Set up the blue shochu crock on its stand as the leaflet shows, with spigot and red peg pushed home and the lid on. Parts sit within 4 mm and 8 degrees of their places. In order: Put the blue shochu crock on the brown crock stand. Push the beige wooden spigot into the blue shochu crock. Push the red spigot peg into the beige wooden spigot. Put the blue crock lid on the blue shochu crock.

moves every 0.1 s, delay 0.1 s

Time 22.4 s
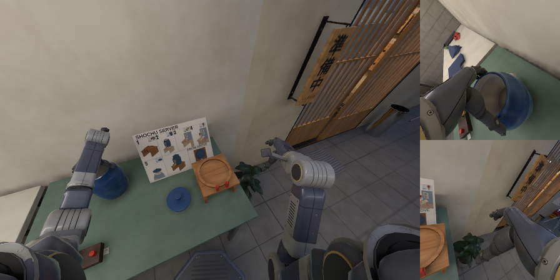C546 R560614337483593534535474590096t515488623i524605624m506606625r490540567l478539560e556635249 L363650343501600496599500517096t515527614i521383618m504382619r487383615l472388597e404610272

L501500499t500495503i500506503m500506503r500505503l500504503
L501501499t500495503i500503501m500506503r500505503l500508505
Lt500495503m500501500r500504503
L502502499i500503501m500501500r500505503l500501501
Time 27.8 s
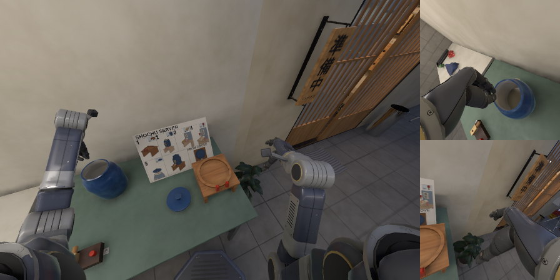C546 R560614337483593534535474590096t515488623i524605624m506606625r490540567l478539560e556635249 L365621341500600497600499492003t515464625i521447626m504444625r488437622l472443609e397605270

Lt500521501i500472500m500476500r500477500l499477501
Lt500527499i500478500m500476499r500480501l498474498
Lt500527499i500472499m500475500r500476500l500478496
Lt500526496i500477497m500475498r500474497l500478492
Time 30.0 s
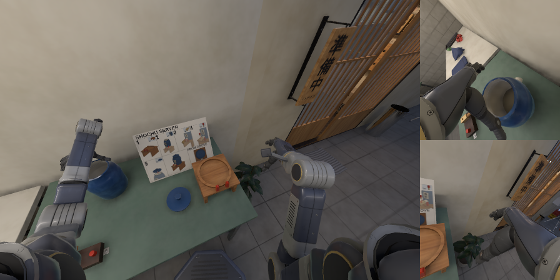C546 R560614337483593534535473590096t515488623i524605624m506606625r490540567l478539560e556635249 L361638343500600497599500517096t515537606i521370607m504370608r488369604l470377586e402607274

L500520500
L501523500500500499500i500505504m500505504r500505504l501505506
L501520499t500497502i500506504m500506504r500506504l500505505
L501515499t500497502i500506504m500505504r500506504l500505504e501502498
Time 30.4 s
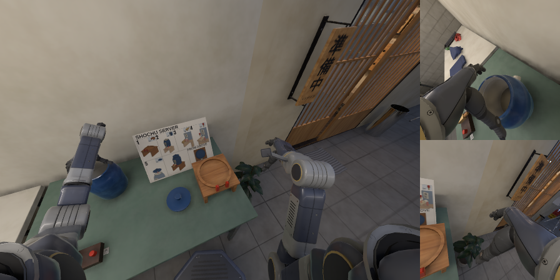C546 R560614337483593534535474590096t515488623i524605624m506606625r490540567l478539560e556635249 L361645344501600496599500517096t515532611i521375612m504374613r488374609l472383592e403609274

L501510499t500497502m500505504l500505504
L500504499t500496502i500503503m500505504r500504503l500505504
Lt500497502i500503503m500505504r500504503l500505504
Lt500496502i500504503m500505503r500504503l500505504
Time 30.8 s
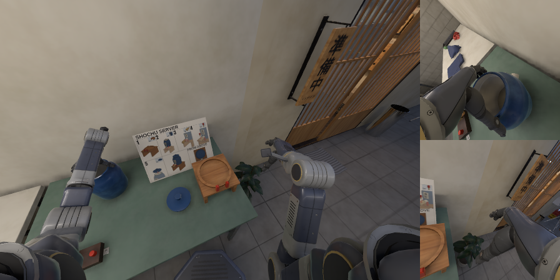C546 R560614337483593534535473590096t515488623i524605624m506606625r490540567l478539560e556635249 L362650344501600497599499517096t515528614i521381616m504381617r488380613l471389597e404610273

L501500499t500495503i500506503m500505503r500504503l500504503
Lt500495503i500506504m500505503r500504503l500506504
L501500499t500495503i500503502m500505503r500504503
L501501499t500496503i500499500m500500499r500505503l501504502
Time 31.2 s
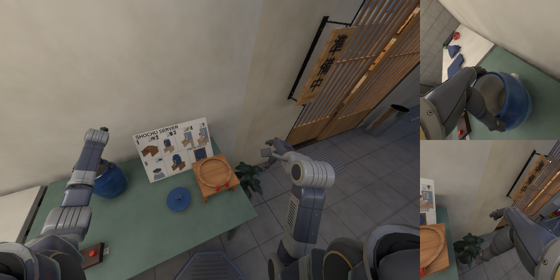C546 R560614337483593534535474590096t515488623i524605624m506606625r490540567l478539560e556635249 L361650344501600497599499517096t515523617i521385619m504386621r488385617l471395602e404610273

Lt500496502i500499499m500499499r500505503l501504502
L502502499t501500500i500503501m500501500r500506503l500497499
L502502499t500488503i499513505m500506502r500502501l500496498
L502503499t500474506i499520507m500511503r500505502l500499499
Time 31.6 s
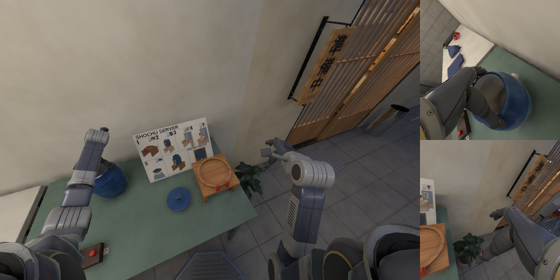C546 R560614337483593534535474590096t515488623i524605624m506606625r490540567l478539560e556635249 L361651344501600497599500517096t515519619i521384619m504386621r488389620l472398604e404610273

L502503499t501462506i499524507m500513503r500507502l500499499
L502504498i499524506m500513502r500508502l500501500
L501505498t500464504i499525507m500515503l500498499
Lr501508502l500498499
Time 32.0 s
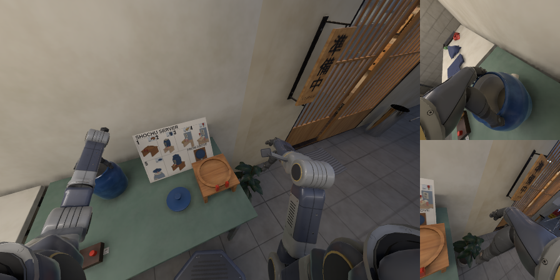C546 R559614337483593534535473590096t515488623i524605624m506606625r490540567l478539560e555635249 L361651344500600497599500517096t515515621i521387620m504388622r487389620l472397602e404610273

Lm501515503
hold
L500505498
L500504498t498466503i499528507m501517503
L500504498499499500500
hold
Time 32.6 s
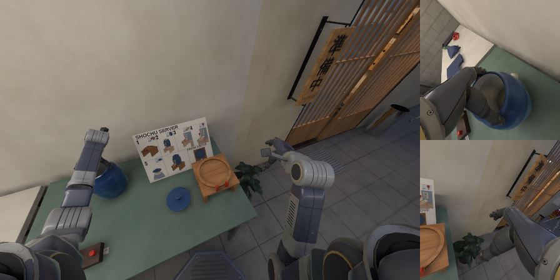C546 R559614337483593534535474590096t515488623i524605624m506606625r490540567l478539560e555635249 L361650344501600498599499516096t516514622i522386620m503387622r487388619l472395601e404610273

hold
L500502498t497467503r502510503
L500499498
L500495498
L500491498
L500486498
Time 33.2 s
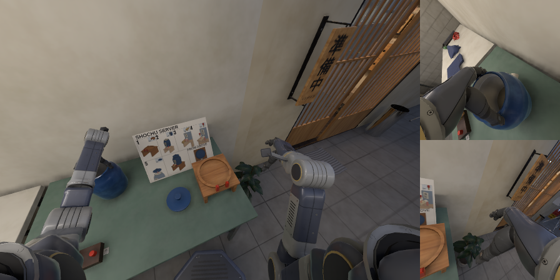C546 R560614337483593534535474590096t515488623i524605624m506606625r490540567l478539560e556635249 L362650344501600497599499517096t516514621i522387620m504387623r488388619l472395601e404610273

L500483498
L501481499t500463503i499524507m500515502r500507502
L502482499
L502481499
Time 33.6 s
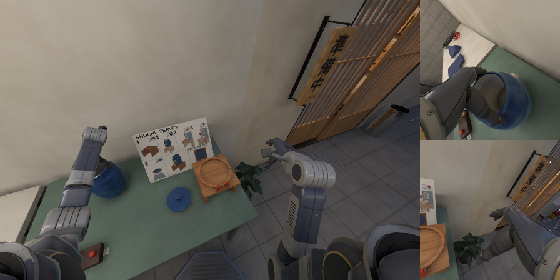C546 R560614337483593534535473590096t515488623i524605624m506606625r490540567l478539560e557635248 L362648343502600497599499517096t516514622i522387620m504387623r487388619l472395601e405610272

hold
Lt496464502i499527507m501516502
hold
Lt494464502r502508502
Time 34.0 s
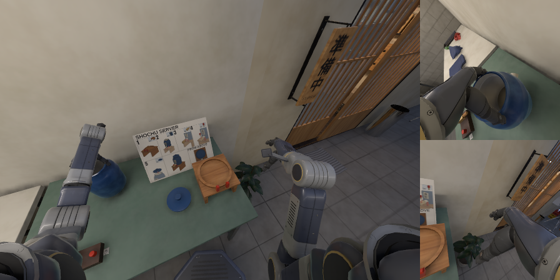C546 R560614337483593534535474590096t515488623i524605624m506606625r490540567l478539560e556635248 L362645343501600497599499517096t519514622i522385620m503387623r487388619l472395601e404609273

hold
hold
hold
hold
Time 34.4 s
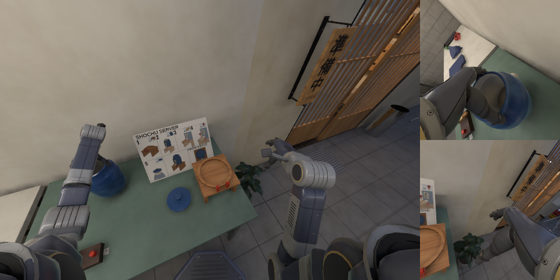C546 R560614337483593534535474590096t515488623i524605624m506606625r490540567l478539560e556635248 L362645343501600497599499517096t518514622i522386620m503386623r487388619l472395601e404609273

Lt494464502m502516502
L502492498
hold
hold
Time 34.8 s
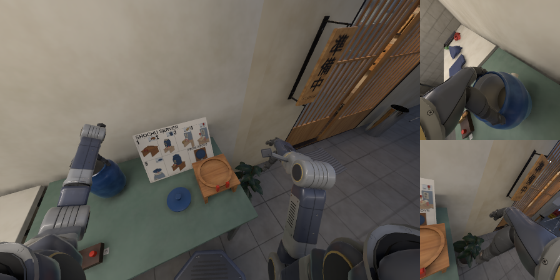C546 R560614337483593534535474590096t515488623i524605624m506606625r490540567l478539560e556635248 L362645343501600497599499517096t517514622i523386620m504386623r487388619l472395601e404609273

hold
L502487499
L502480499
L502471499500502501500t500464502i498525507m500516502r500507502
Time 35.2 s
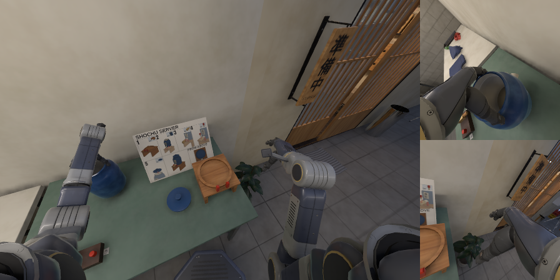C546 R560614337483593534535474590096t515488623i524605624m506606625r490540567l478539560e556635248 L362644343501600497599499517096t516514622i523386620m504386623r488388619l472395601e404609273

L503465498500504501500
L503456497500507500500e489488501
L505450497500511500500e487486500
L507446496500514500500t495464502i499526507e487485500
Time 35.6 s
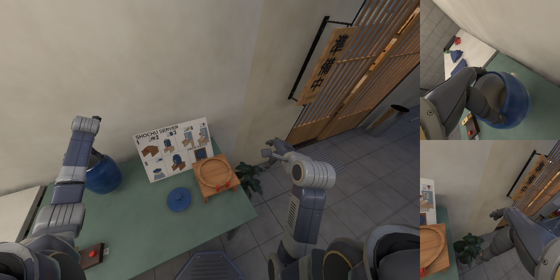C546 R560614337483593534535474590096t515488623i524605624m506606625r490540567l478539560e556635248 L363632343501600497599499511096t519513622i522385620m503386623r487388619l472395601e401606273

L510444496500515500500e488484500
L513444495500516500500t494465502r502507502e488483501
L516445495500517500500e488482501
L519449495500518500500t493465502m502517502e489483501
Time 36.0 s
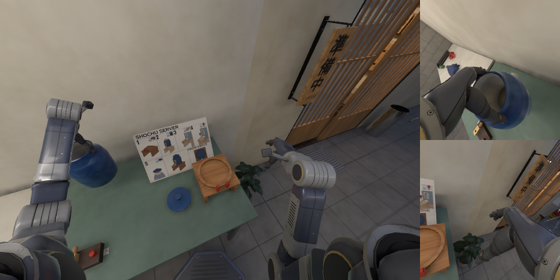C546 R560614337483593534535473590096t515488623i524605624m506606625r490540567l478539560e557635248 L366611342501600497599499488096t519513622i522385619m503386623r487388619l472395601e396600273

L520452495500519500500e491484502
L522457495500519500500e493485503
L523461495500519500500e493485502
L524465495500519499500e489483498
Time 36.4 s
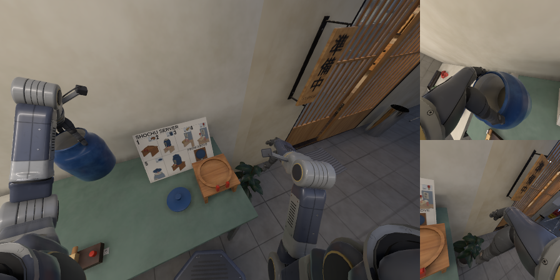C546 R560614337483593534535474590096t515488623i524605624m506606625r490540567l478539560e556635248 L374593340500600497592499461096t517513622i522385620m504386623r487387619l472395601e392593274

L525468496501519499500e487480496
L525471496501518500500e488482495
L525473497500518500500e491483498
L526475497500519500500e491482497
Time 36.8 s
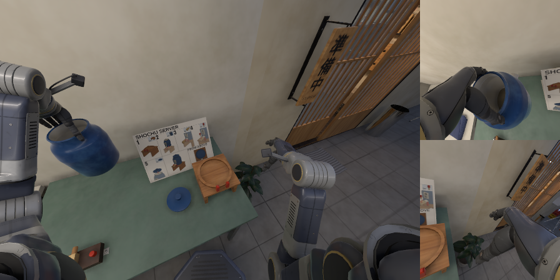C546 R560614337483593534535474590096t515488623i524605624m506606625r490540567l478539560e556635248 L384581339501600498577498436096t516513622i523385620m504386623r488387619l472395601e387586272

L526477497501519500500e489479493
L525479497501519500500e488479490
L525480497501519499500e489479490
L526481498501518499500e489478489
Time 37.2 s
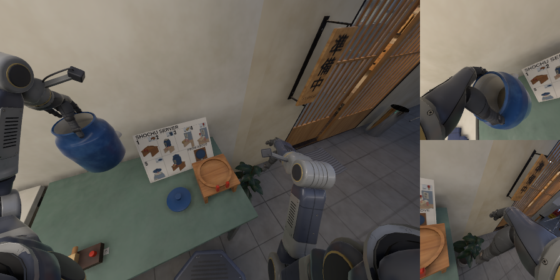C546 R560614337483593534535474590096t515488623i524605624m506606625r490540567l478539560e556635248 L394574339500600498554499416096t516513622i523385620m504386623r488387619l472395601e383578269

L526482498501518500500t500464502m500516502r500507502e491473491
L526484498501519500500e493474491
L525485498501519500500e495478493
L525486498501518500500e498486499
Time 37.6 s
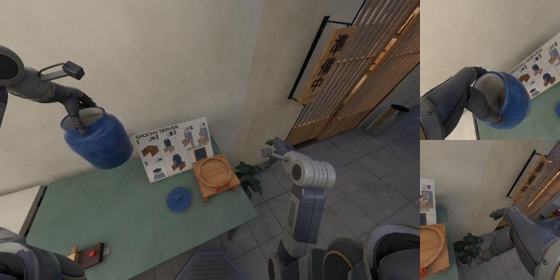C546 R560614337483593534535474590096t515488623i524605624m506606625r490540567l478539560e556635248 L405570339500600499528499404096t518513622i522385620m503386623r487387619l472395601e379569264

L525487499501518499500e502495507
L526487500501519499500e504498511
L525488500501519500500
L526489499501519500500
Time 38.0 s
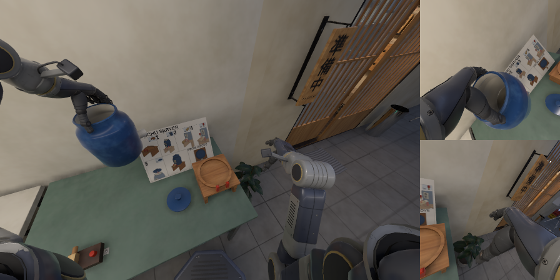C546 R560614337483593534535474590096t515488623i524605624m506606625r490540567l478539560e556635248 L415567339500600499499499400096t518513622i522385620m503386623r487387619l472395601e379566266

L526490498501518500500
L526491498501518500500
L526491499501519500500
L526492499501519500500
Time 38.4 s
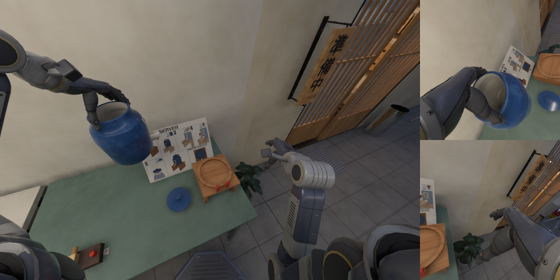C546 R560614337483593534535474590096t515488623i524605624m506606625r490540567l478539560e556635248 L426565339500600500471500404096t518513622i522385620m503386623r487387619l472395601e382567271

Re500501501 L527493499501519500500e507502512
L527494499501519500500e508498514
L527494500501519500500e509497515
L528494500501519500500
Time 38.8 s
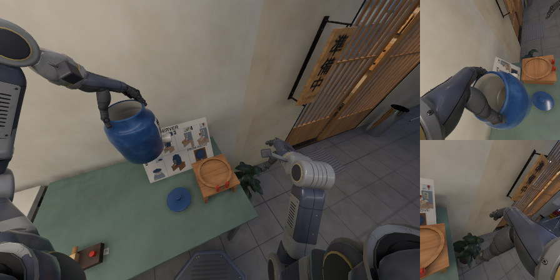C546 R560614337483593534535474590096t515488623i524605624m506606625r490540567l478539560e556635247 L437565340500600500444500417096t518513622i522385619m503386623r487387619l472395601e385567277

L528495500501518500500
L529496499501518500500
L529497500501519500500
L530498500502519500500t496465502
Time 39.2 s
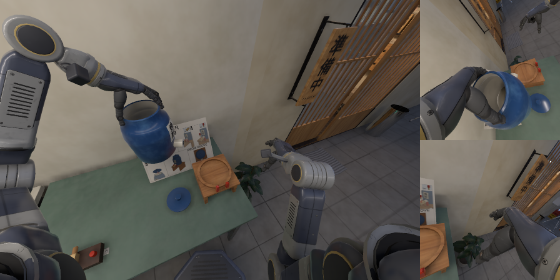C546 R560614337483593534535474590096t515488623i524605624m506606625r490540567l478539560e556635247 L448566341500600501423500436096t518513622i522385619m503386623r487387619l472395601e390568285

L530499500502519500500
L531500500501519500500e517501517
L532501500501518500500e518499517
L534502501501518500500e521499518
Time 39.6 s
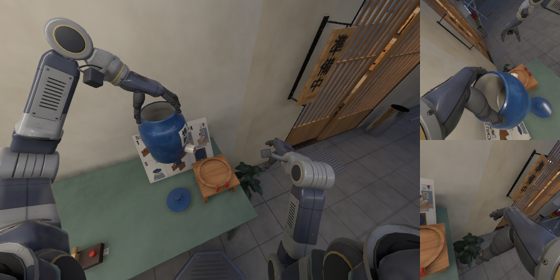C546 R560614337483593534535474590096t515488623i524605624m506606625r490540567l478539560e556635247 L461568342500600502408501462096t518513622i522385620m503386623r487387619l472395601e398569293

L535504502501519500500e524501518
L537507501501519500500e525502517
L538509501501519500500e527500517
L540512502502519500500e531499518
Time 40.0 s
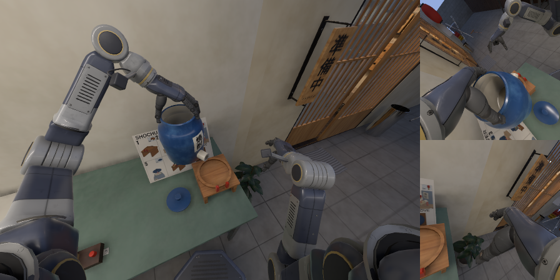C546 R560614337483593534535474590096t515488623i524605624m506606625r490540567l478539560e555635247 L476573344500600502401500490096t518513622i522385620m503386623r487387619l472395601e408569300

L541516503502518500500t498464502e532501516
L539521503501517500500e533504514
L536525503501516500500e532504512
L530527502501514500500
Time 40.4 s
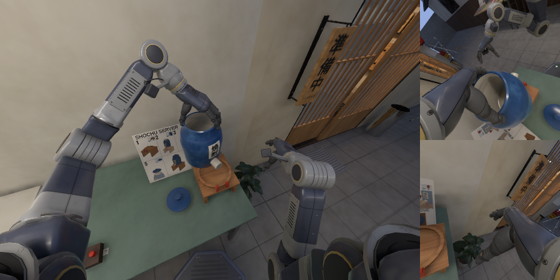C546 R559614337483593534535474590096t515488623i524605624m506606625r490540567l478539560e555635248 L493582346500600503402500518096t519513622i522385619m503386623r487387619l472395601e421570307

L523526500501512500500
L515524499501510500500
L509521498501508499500
L504515498501505499500
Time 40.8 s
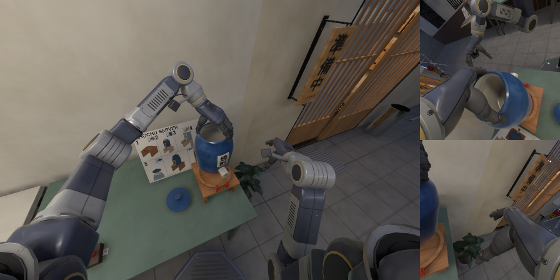C546 R559614336483593534535474590096t515488623i524605624m506606625r490540567l478539560e555635247 L504597348500600503407499536096t519513622i522385619m503386623r487387619l472395601e431575309

L501508498501503499500
L500500498
hold
L500493497500500500500
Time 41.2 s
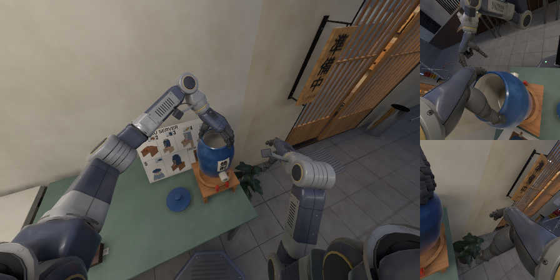C546 R559614336483593534535474590096t515488623i524605624m506606625r490540567l478539560e555635247 L506604348501600504409499542096t519513622i522385619m503386623r487387619l472395601e433579309

hold
hold
hold
hold
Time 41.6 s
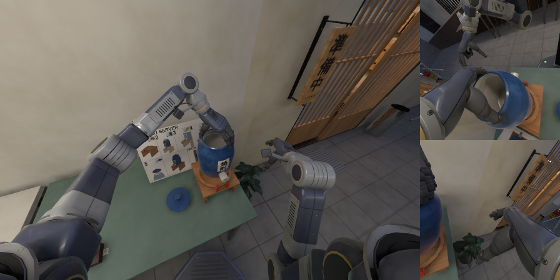C546 R559614337483593534535474590096t515488623i524605624m506606625r490540567l478539560e555635247 L506604348500600504409499542096t519513622i522385619m503386623r487387619l472395601e433578309

L498494497
L497494497
hold
hold
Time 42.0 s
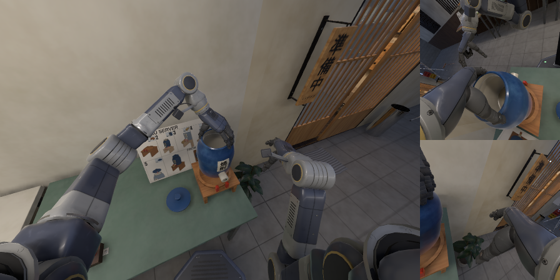C546 R559614337483593534535474590096t515488623i524605624m506606625r490540567l478539560e555635247 L505604348500600504409499541096t519513622i522385619m503386623r487387619l472395601e433579309

hold
L499496498
L499499498
L499501498
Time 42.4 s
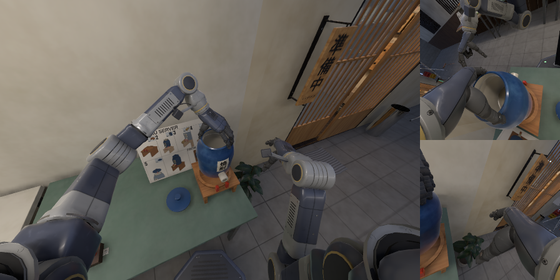C546 R559614337483593534535474590096t515488623i524605624m506606625r490540567l478539560e555635247 L505604348500600504409499542096t519513622i522385619m503386623r487387619l472395601e432579309

L500500497500501499500
L500497497
hold
L499494498501500500500
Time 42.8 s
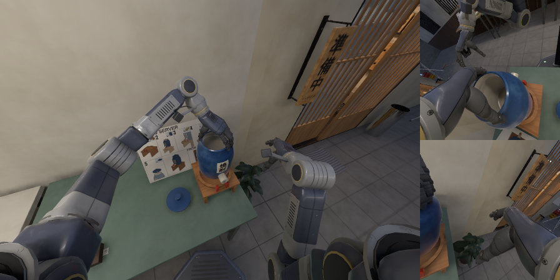C546 R559614337483593534535474590096t515488623i524605624m506606625r490540567l478539560e555635247 L505607348501600503409499542096t519513622i522385619m503386623r487387619l472395601e433580308

hold
hold
hold
L500500498501501499500e500500500
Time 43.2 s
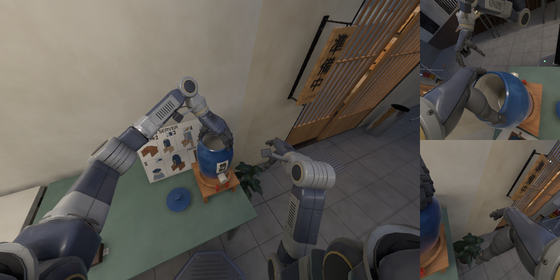C546 R559614337483593534535474590096t515488623i524605624m506606625r490540567l478539560e555635247 L505607348500600504409499542096t519513622i522385619m503386623r487387619l472395601e432580308

L499507498e498504498
L499510498501501499500e498506497
L499509498e499506497
L500508497e500505498
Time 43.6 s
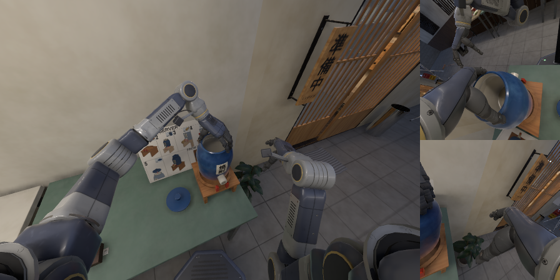C546 R559614337483593534535474590096t515488623i524605624m506606625r490540567l478539560e555635248 L505611348501600505410499543096t519513622i522385619m503386623r487388619l472395601e432582308

L500507497500501499500e500504498
L500506498e501503499
L500505498e500503498
L499503498e500503498
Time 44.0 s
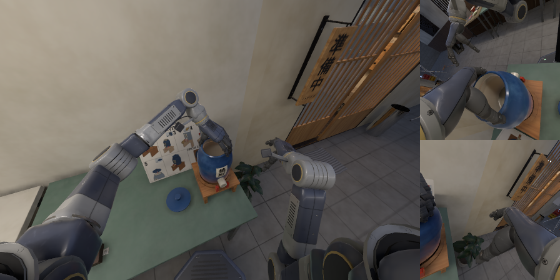C546 R559614337483593534535474590096t515488623i524605624m506606625r490540567l478539560e555635248 L505617348502600504410500544096t519513622i522385619m503386623r487388619l472395601e432585307

L499501498e500502499
L499499498e500501499
L500499497
hold
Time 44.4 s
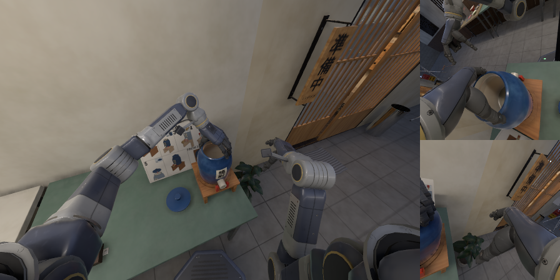C546 R559614337483593534535474590096t515488623i524605624m506606625r490540567l478539560e555635248 L505621348502600505410500544096t519513622i522385619m503386623r487388619l472395601e432587306

hold
hold
R505494501 L500503498t498482503i499513505m501508502r500503501
R511488503 L499501498t499500500i500500501m500500501r500500501
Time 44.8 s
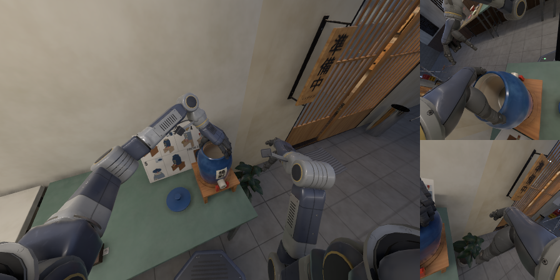C546 R560614337483593534535474590096t515488623i524605624m506606625r490540567l478539560e555635248 L505621348502600505410500544096t519513622i522385619m503386623r487388619l472395601e432587306

R519482506 L499494498t500502499i500499499m500498499r500498499l500498499
R525478509 L500485497500500500500t500503498i500499499m500498498r500498498l500497498
R526476509 L498475497502500500500t500503498i500496497m500497497r500497497l500496497e495488503
R524477508 L495470495505500499500t499506496i500491493m500494494r500493494l501495496e490488502
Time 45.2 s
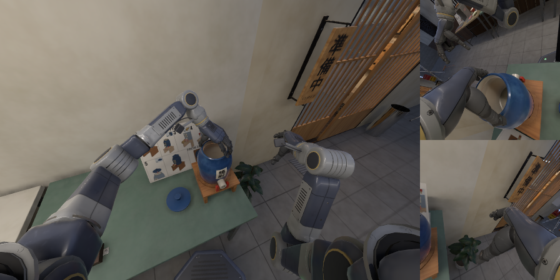C546 R569606341483593534535474590096t515488623i524605624m506606625r490540567l478539560e559633260 L505617348502600505410500544096t519516621i522385620m503383621r486385617l472393600e432586307

R517481506 L489472492509500496500t498513493i500488490m501491491r501492494l499489491e481497496
R510487503 L484476490513500494500t497512493i500493493r501491494l499490492e473505489
R504493501 L480483489515500494500t497509494m501496496r501494496e470510485
L479488488515500494500l499495495
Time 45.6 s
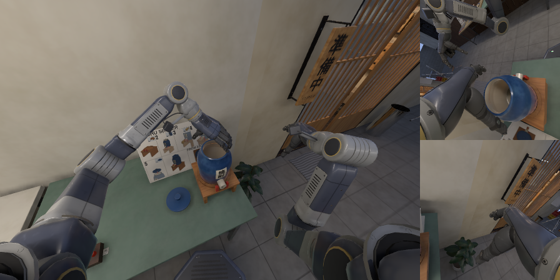C546 R575599343483593534535474590096t515488623i524605624m506606625r490540567l478539560e565629271 L500605346508597521410498544096t517529614i522375612m504375613r487376610l472384593e423585305

L478491488513500495500t499502498l499496495
L478490489511500495500
L481491491508500496500i499500500
L486493494505500498500
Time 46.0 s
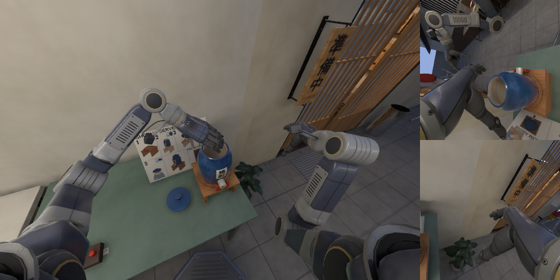C546 R576599344483593534535474590096t515488623i524605624m506606625r490540567l478539560e566628272 L491600342516590539410497543096t515532611i522375612m504374612r488374609l471381591e412591297

L493496496
L498499498
hold
hold
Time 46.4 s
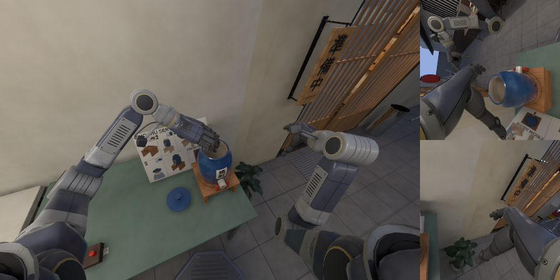C546 R576599344483593534535474590096t515488623i524605624m506606625r490540567l478539560e566628272 L489599341517589542410497543096t515532611i521375612m504374612r488374609l471381591e409593294

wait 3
R500499498
L500500499
R500499498
hold
hold
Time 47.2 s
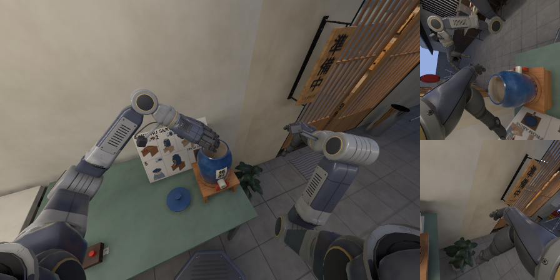C546 R576599343483593534535474590096t515488623i524605624m506606625r490540567l478539560e566628272 L489599341517589542410497543096t515532611i521375612m504374612r488374609l471381591e409592294

L500499499
B497503506
B491509517
B485515530
B479520541
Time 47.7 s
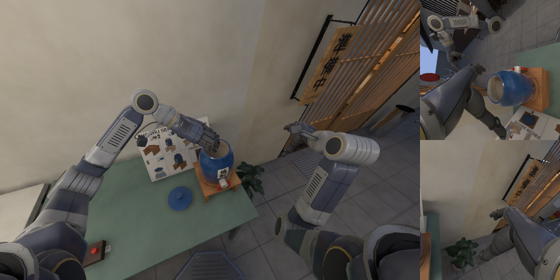C546 R575599343483593534535474590096t515488623i524605624m506606625r490540567l478539560e564628271 L488600341516589542410496543096t515532611i521375612m504374612r488374609l471381591e407592292

B474525551
B469529560
B465532567
B462534571
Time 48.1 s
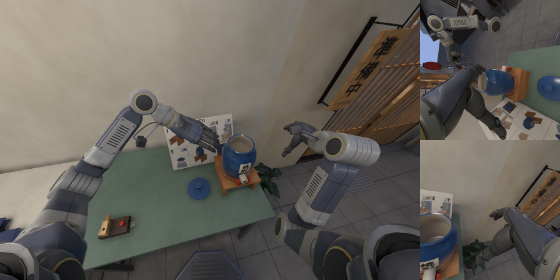C546 R575598343483593534535474590096t515488623i524605624m506606625r490540567l478539560e566628271 L488599341517589542410497543096t515532611i521375612m504374612r488374609l471381590e408592293

B461535574
B461535576
B461535575
B462534571
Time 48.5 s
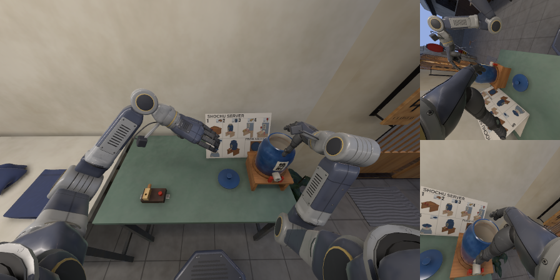C546 R576598343483593534535474590096t515488623i524605624m506606625r490540567l478539560e566628272 L489599341517589542410497543096t515532611i521375612m504374612r488374609l471381590e409592293

B465532566
B470528560
B474524551
B479520541
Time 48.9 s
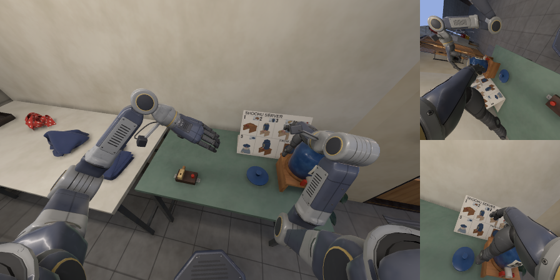C546 R576598344483593534535473590096t515488623i524605624m506606625r490540567l478539560e567628273 L489599342517589542410497543096t515532611i521375612m504374612r488374609l471381590e410593294

B485514529
B492508517
hold
hold
